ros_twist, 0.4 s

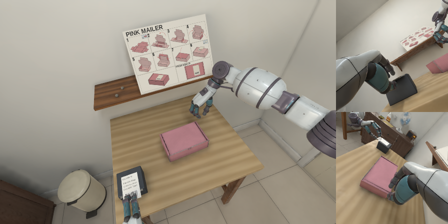R 913 -181 931, 0 -2 -100, 1 100 -2, 14, tips 21 41 153, 30 75 154, 6 75 154. L 639 267 863, 91 -2 -42, -42 0 -91, 22, tips 21 -38 153, 30 -80 155, 6 -80 154. Base. Camera 410 122 1551, 68 -16 -71, -33 -94 -11

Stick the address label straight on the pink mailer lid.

right_twist: {linear: {x: 0.000, y: 0.000, z: 0.000}, angular: {x: 0.00, y: 0.00, z: 0.00}}
right_gripper: {position: 0.014}
right_thumb: {thumb_x: 0.000, thumb_y: 0.000, thumb_z: 0.000}
right_index: {index_x: 0.000, index_y: 0.000, index_z: 0.000}
right_middle: {middle_x: 0.000, middle_y: 0.000, middle_z: 0.000}
left_twist: {linear: {x: 0.038, y: 0.000, z: -0.001}, angular: {x: 0.00, y: 0.00, z: 0.00}}
left_gripper: {position: 0.018}
left_thumb: {thumb_x: -0.001, thumb_y: 0.002, thumb_z: 0.001}
left_index: {index_x: 0.000, index_y: 0.001, index_z: 0.001}
left_middle: {middle_x: 0.000, middle_y: 0.002, middle_z: 0.001}
cmd_vel: {linear: {x: 0.000, y: 0.000}, angular: {z: 0.000}}
